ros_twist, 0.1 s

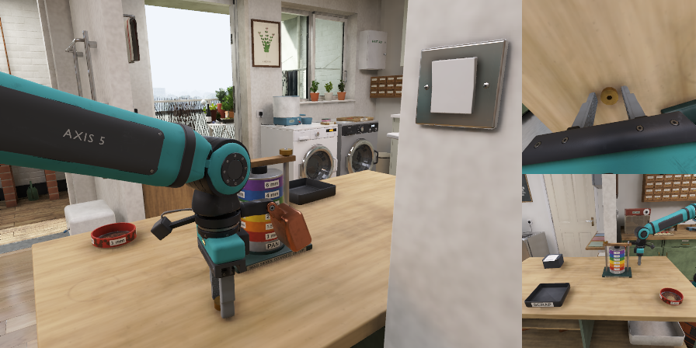R 677 -89 15, 0 0 -100, 51 86 0, 44. Base. Camera 324 -435 342, 78 58 -23, 59 -81 -2

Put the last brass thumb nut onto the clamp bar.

twist: {linear: {x: 0.000, y: 0.000, z: 0.000}, angular: {x: 0.00, y: 0.00, z: 0.00}}
gripper: {position: 0.004}
cmd_vel: {linear: {x: 0.000, y: 0.000}, angular: {z: 0.00}}
